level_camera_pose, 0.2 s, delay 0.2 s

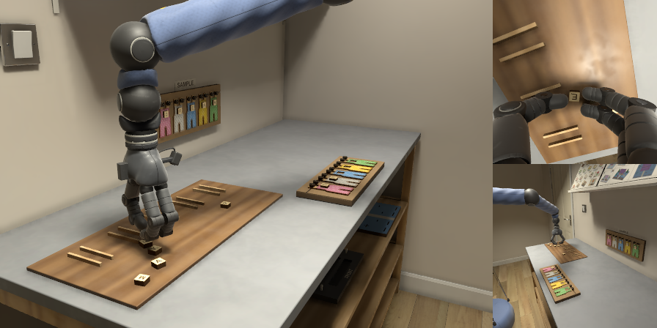R -195 383 815, 0 100 0, 64 0 -77, 20, tips 0 -22 159, 15 20 160, -15 21 160. Base. Camera 418, 0 28 96, 100 -1 0
R451596454500600500564500423020t500500500i500500500m500500500 B500500500

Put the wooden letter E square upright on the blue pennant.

R452597454500600500564500423020
